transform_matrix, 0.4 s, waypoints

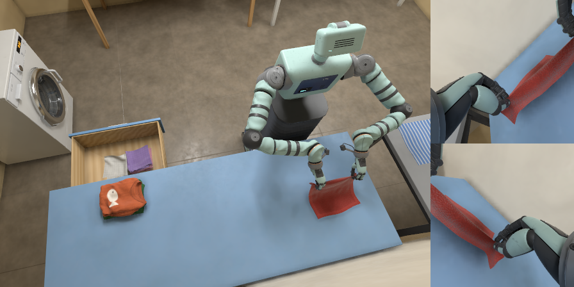R 550 -89 917, 18 8 -98, 98 1 18, 0, tips 15 35 103, 19 48 105, 3 47 104. L 544 101 918, 18 -7 -98, -98 0 -18, 0, tips 14 -36 102, 17 -49 105, 4 -48 104. Base. Camera 794 -662 2147, -42 9 -90, 21 98 0
right matrix: -0.022 0.983 0.182 0.550 0.997 0.009 0.076 -0.089 0.073 0.184 -0.980 0.917; gripper: 0.000; thumb: 0.015 0.035 0.103; index: 0.019 0.048 0.105; middle: 0.003 0.047 0.104
left matrix: -0.012 -0.983 0.181 0.544 -0.998 0.000 -0.067 0.101 0.066 -0.182 -0.981 0.918; gripper: 0.000; thumb: 0.014 -0.036 0.102; index: 0.017 -0.049 0.105; middle: 0.004 -0.048 0.104
base: 0.000 0.000 0.000

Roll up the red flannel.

right matrix: -0.027 0.969 0.246 0.528 0.997 0.010 0.071 -0.089 0.066 0.247 -0.967 0.960; thumb: 0.015 0.048 0.098; index: 0.017 0.037 0.101; middle: 0.004 0.043 0.103
left matrix: -0.017 -0.969 0.245 0.521 -0.998 0.000 -0.068 0.101 0.066 -0.246 -0.967 0.960; thumb: 0.015 -0.045 0.099; index: 0.017 -0.039 0.101; middle: 0.004 -0.045 0.103
